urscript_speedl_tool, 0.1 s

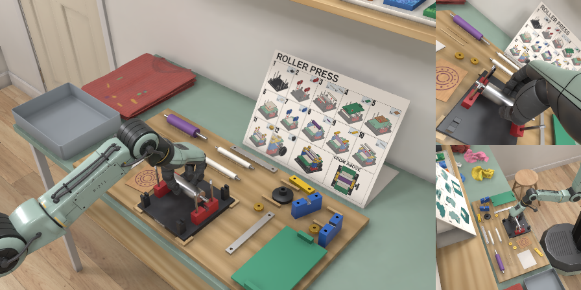R -124 868 931, 0 100 0, 69 0 72, 25, tips 19 33 148, 30 78 150, 8 78 149, -14 52 68. Base. Camera 965, -3 62 78, 100 4 0

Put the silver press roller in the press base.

speedl(in_tool([0.001, 0.000, 0.026, -0.02, 0.04, 0.00]), a=5)
rq_move(232)
set_thumb([0.000, 0.000, 0.000])
set_index([0.000, 0.000, 0.000])
set_middle([0.000, 0.000, 0.000])
set_ring([0.000, 0.000, 0.000])
set_base([0.000, 0.000, 0.00])
